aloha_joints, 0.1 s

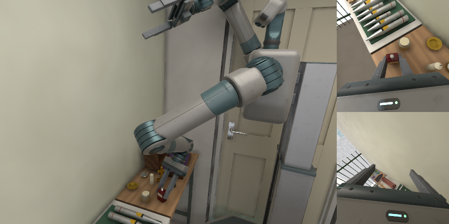R joints 150 -5 -102 101 76 -28 117, 451 354 776, 49 76 -42, 59 -65 -48, 128. L joints 58 32 -116 114 38 -103 -10, 419 292 36, 19 57 -80, 95 -32 0, 39. Torso joints 795. Camera 83 956 661, 41 -87 -28, -90 -43 3
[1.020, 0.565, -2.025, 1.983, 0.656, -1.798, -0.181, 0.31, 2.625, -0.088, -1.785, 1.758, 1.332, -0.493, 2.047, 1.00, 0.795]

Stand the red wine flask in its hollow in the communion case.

[1.029, 0.570, -2.020, 2.003, 0.666, -1.813, -0.179, 0.00, 2.625, -0.088, -1.785, 1.758, 1.332, -0.493, 2.047, 1.00, 0.795]
